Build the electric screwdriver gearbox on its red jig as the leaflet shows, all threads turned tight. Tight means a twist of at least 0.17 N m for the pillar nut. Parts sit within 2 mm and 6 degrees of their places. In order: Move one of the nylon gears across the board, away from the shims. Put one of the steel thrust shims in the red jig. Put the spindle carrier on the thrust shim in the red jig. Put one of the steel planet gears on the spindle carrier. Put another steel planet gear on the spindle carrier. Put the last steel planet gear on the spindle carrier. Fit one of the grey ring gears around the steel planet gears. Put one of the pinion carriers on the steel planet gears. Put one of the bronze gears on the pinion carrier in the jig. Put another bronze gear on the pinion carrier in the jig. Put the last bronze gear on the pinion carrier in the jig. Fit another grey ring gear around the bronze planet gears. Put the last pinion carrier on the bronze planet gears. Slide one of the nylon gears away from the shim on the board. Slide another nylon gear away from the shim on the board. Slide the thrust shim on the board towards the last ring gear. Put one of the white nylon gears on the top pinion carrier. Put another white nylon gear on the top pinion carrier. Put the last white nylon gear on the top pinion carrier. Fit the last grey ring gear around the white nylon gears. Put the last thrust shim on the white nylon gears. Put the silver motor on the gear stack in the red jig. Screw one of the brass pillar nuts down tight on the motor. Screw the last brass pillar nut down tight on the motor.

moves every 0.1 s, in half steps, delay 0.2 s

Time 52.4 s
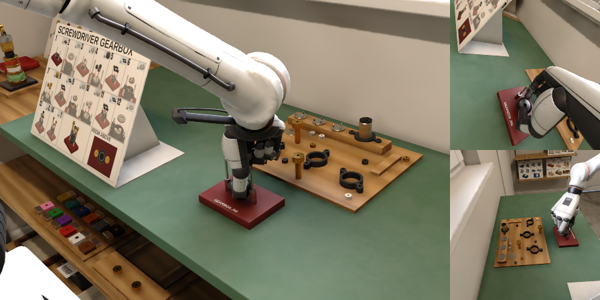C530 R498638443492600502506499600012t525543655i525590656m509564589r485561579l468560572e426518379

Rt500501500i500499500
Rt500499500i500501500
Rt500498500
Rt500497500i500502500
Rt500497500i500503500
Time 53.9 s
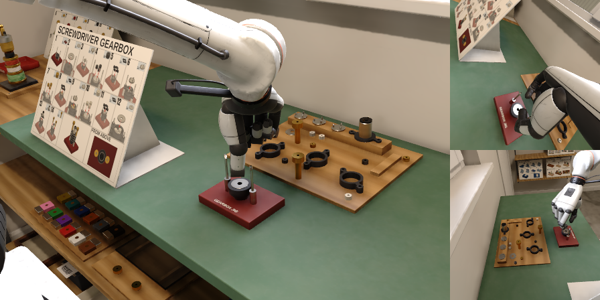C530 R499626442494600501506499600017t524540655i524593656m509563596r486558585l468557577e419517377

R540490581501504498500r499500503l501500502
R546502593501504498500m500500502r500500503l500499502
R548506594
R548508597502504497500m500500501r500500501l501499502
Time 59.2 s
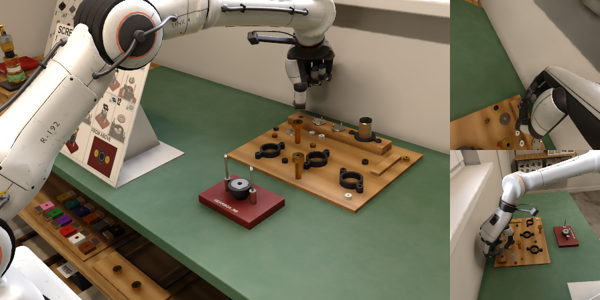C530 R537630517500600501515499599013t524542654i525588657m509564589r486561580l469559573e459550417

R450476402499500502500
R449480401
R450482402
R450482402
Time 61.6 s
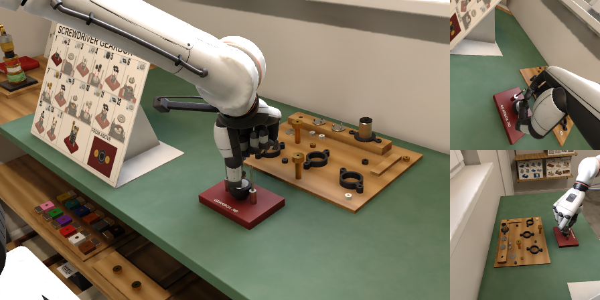C530 R499632442500600500516500599013t524542654i525588657m509564589r486561580l469559573e416516376

R502500501
R502508501
R500512500
R498508499
hold
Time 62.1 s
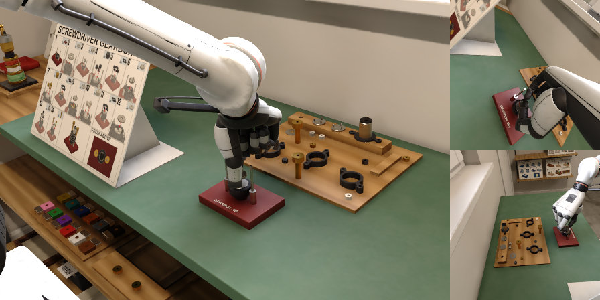C530 R499633443500600501516499599013t524542654i525588657m509564589r486561580l469559573e417517376

hold
hold
R500506500
R500512500t502505498
R498514499
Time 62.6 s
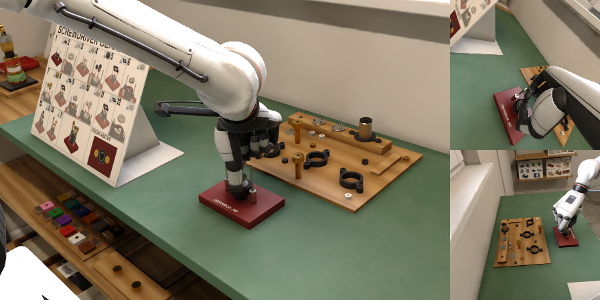C530 R499634443500600501516499599013t524542654i525588657m509564589r486561580l469559573e417517376

R498510499
hold
R498502499
hold
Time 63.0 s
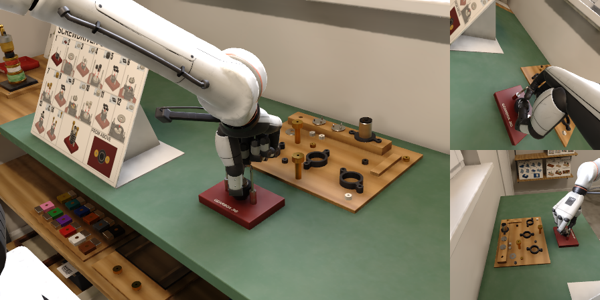C530 R499637443500600501516499599013t525542654i525588657m509564589r486561580l469559573e419517377

hold
Rt500503499i500498499
Rt500499500i500500501
Ri500501500
Rt500498500i500502500
Rt500497500i500503500
Rt500499500i500503500m500499503r500499502l500499502
Rm500498509r500496505
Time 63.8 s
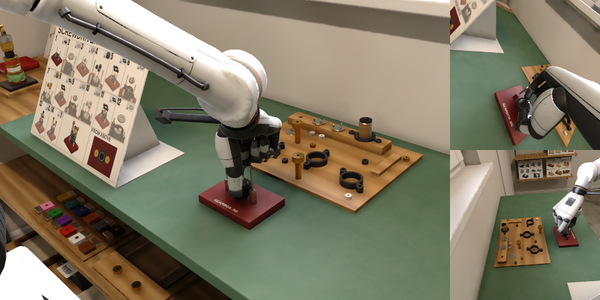C530 R499637443500600501516499599014t525542654i525589657m509564589r486561580l469559573e419517377

Rm500497511r500496506l501497507
R500486500m500499510r500498508l501499504
R500468500i499500500m500500507l500499503
R498452499r500499504l500500502
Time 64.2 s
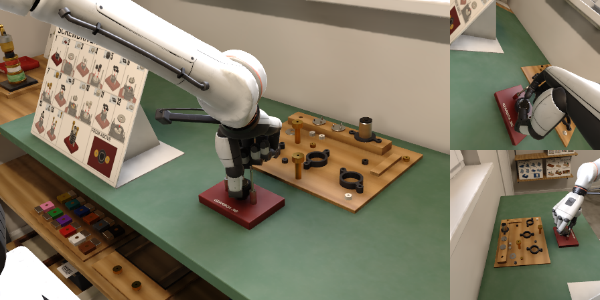C530 R499637443500600501516499599015t525540654i525592657m509561599r486557585l469557578e419517377

R498442499m500500503r500500503l500500502
R502442501r500500503l501500502
R507452508500502500500l501500502
R520468524499504502500r500500502l500500502
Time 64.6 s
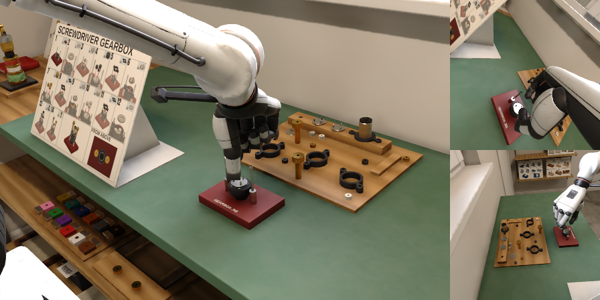C530 R499626443501600501516499599015t525540654i524592657m509561605r486557591l469557580e414516375

R534488545499506502500l500500503
R547508561500510500500t500505500i501495500l501499503
R555520570501512498500l501499502
R557526571501512498500
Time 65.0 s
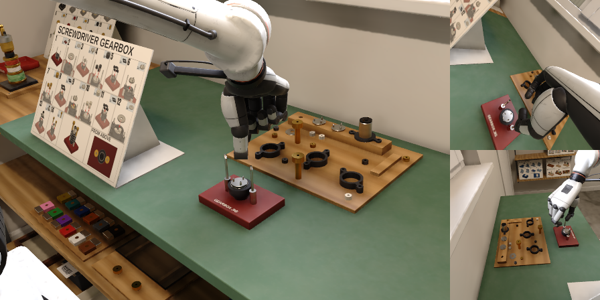C530 R503621448500600500519500598015t525540654i524592657m509561605r486557594l469556583e416516376

R555528570503512500500t500502500i500498500
R554530569504510498500t500497500i500499499
R552534565502510497500t500500499i500496498m500500498r500501498l500500498
R540538551502510497500t500499500i500499500m500501500r499500500l501500500
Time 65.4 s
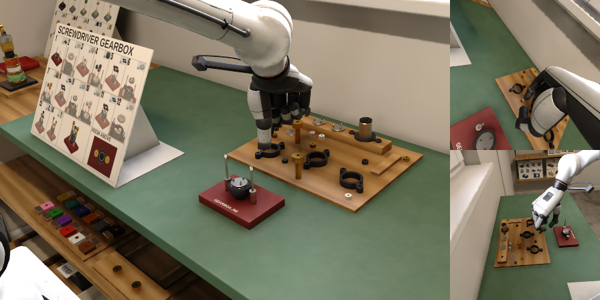C530 R517627465498600500528501596008t525545654i525588657m509561605r486557594l470555585e430520385

R523538529t500502500i500498500m500500499r500500499l500500499
R511530513t500502501i500501501m500500502r500500501l500500501
Rm500500501
R500500500502502497500
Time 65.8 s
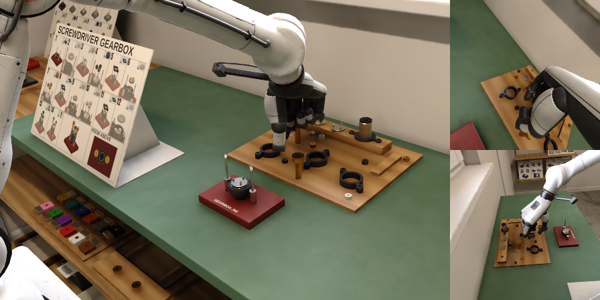C530 R524635475499600500533501594008t525545654i525586656m509562604r486557593l470555584e440526393

hold
hold
R498514499
R494530501
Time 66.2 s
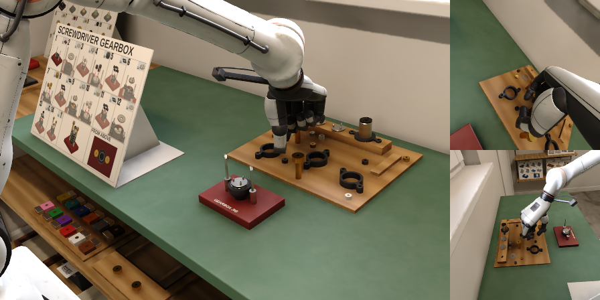C530 R525636475500600501534499594007t525546655i525587657m509561605r486557594l470556585e440526393

R494538501
R497534500
R498524499
R498516499
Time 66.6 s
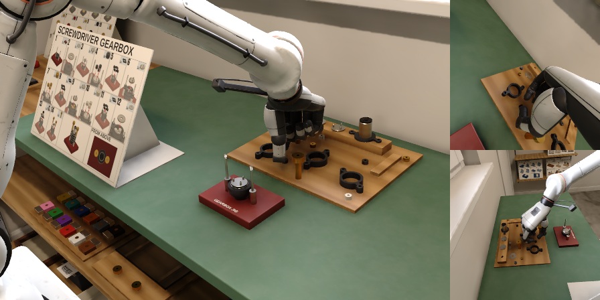C530 R524642476500600501534499594007t525546655i525587657m509561605r486557594l470556585e442527395

R500508497
hold
hold
R498498499
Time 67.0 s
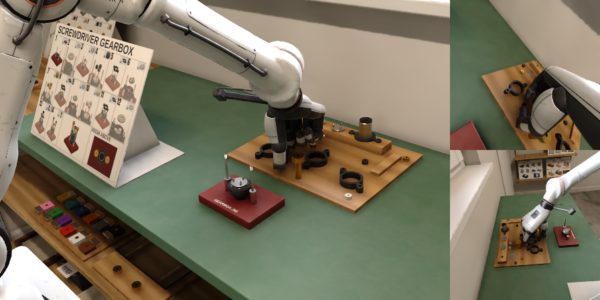C530 R524646476500600501534499594007t525546655i525587657m509561605r486557594l470556585e443528396

hold
R498500499
R497500498t499503500i500497500
Rt499505500i500495500
Ri501495500
Rt500504500i500495500
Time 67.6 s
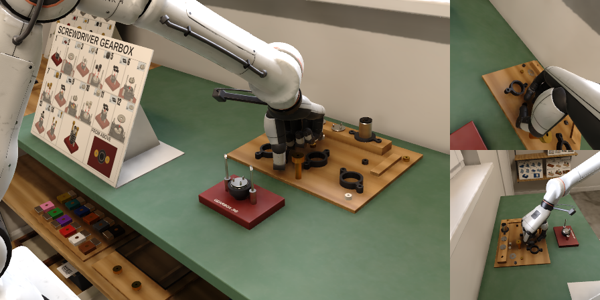C530 R524646476500600501534499594004t524548655i525586657m509561605r486557594l470556585e443528395

Rt500503500i500495500
Rt500503500i500494500
Rt500504500i501494500
Rt501501499i501498498
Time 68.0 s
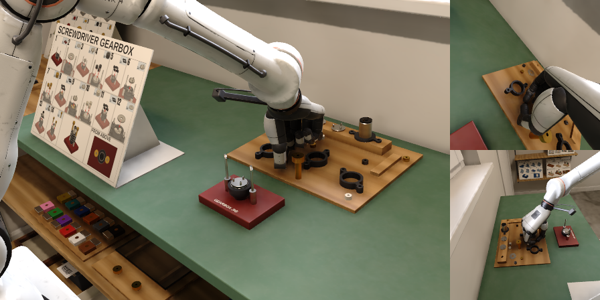C530 R524646476500600501534499594000t524552655i526580657m509561605r486557594l470556585e443528395

Ri501497497m500500497r500500497l501500497
Rm500500495r500500496l501500496
Ri500498498r500500496
R498490499t500502499i500498499m500500496r500501496l500501497
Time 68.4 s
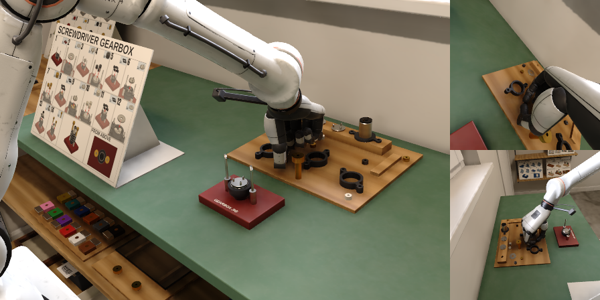C530 R524646476500600501534499594000t525552655i526579657m509562603r486557592l470556583e443528395

R498480499
R500466500m500501497r499501497l500501498
R501460498
R500472497
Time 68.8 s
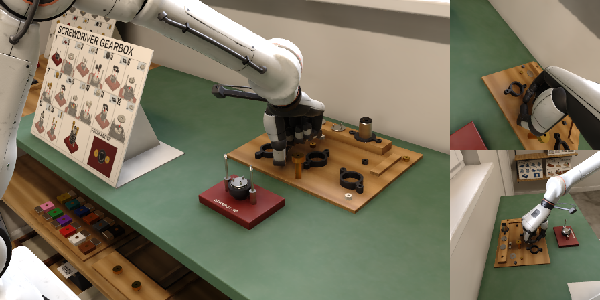C530 R524643476500600501534499594000t525552655i526579657m509562599r486558588l470557579e443527395

hold
hold
R491478489500496500500t500503498
R480456470500492500500t500506497i501495497m500500498r500501498l501500499
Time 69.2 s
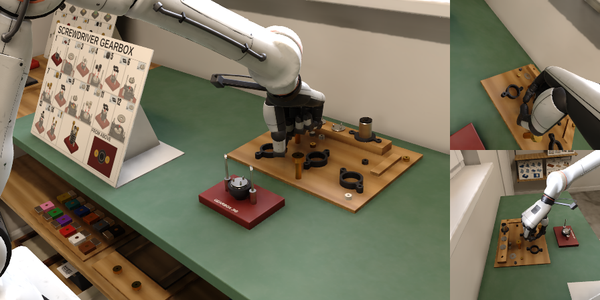C530 R524639476500600501534499594000t525552655i526579657m509563597r486558586l469557578e441526394

R463446446500484500500t500507496i501493496m500500496r500501497l501501497
R450450426500478500500m500500496r500501496
R442452416500474500500t500508496i501492496m500500496r500501496l500501497
R442458413499474502500m500501496r500501497l500501497
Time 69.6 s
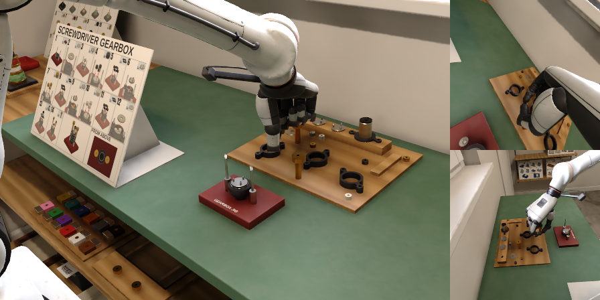C530 R520632470501600501528499596000t525552655i526579657m509563595r486559585l470557577e435523389

R440462412498472503500
R444468417496474505500t500508497r500502498
R450484429496478505500
R463504446496482505500
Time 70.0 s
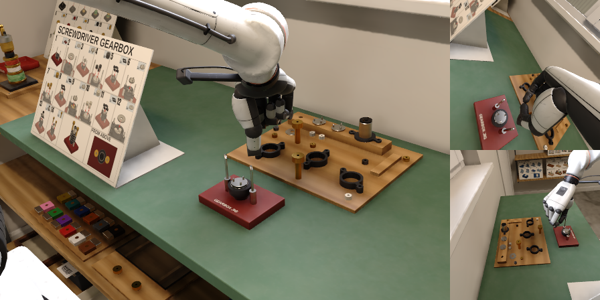C530 R506622449502600502506498600000t525552654i526579657m509564590r486559581l469559573e422518379

R480530470
R493546490
R498552499
R498546499
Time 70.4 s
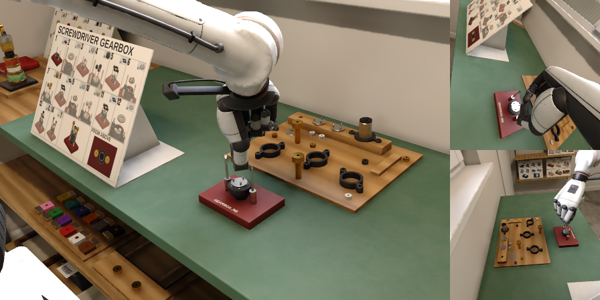C530 R499625440501600502496499600000t525552655i526579657m509564590r486561580l469559573e417517375

R498526499
hold
hold
R500500497t500509495i502491495
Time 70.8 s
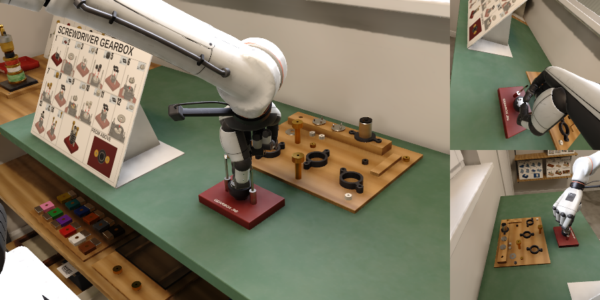C530 R499633440500600501496499600000t525552655i526579657m509564590r486561580l469559573e422517377

R498502496t501514493i503486492
R497506498t501515492
R498506499i503485491
R500504500
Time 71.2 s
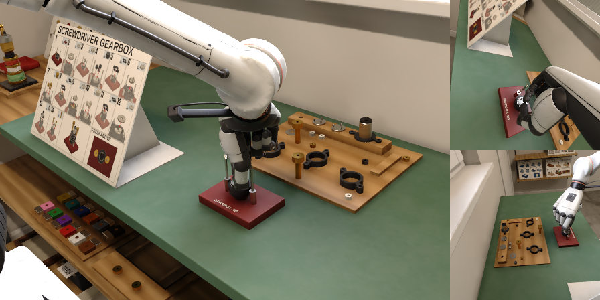C530 R499633440500600501496499600000t525552655i526579657m509564590r486561580l469559573e421517377

hold
R498502499
hold
hold
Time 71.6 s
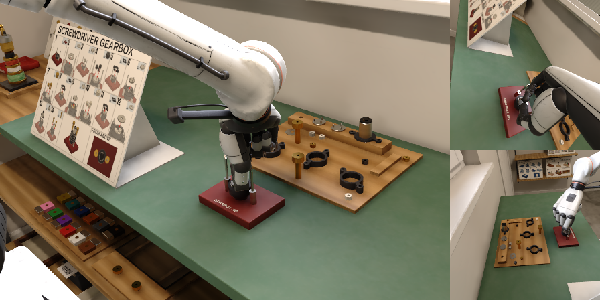C530 R499633440500600501496499600000t525552655i527579657m509564590r486561580l469559573e422517377

R498498499
R498494499
R500494500
R502496501
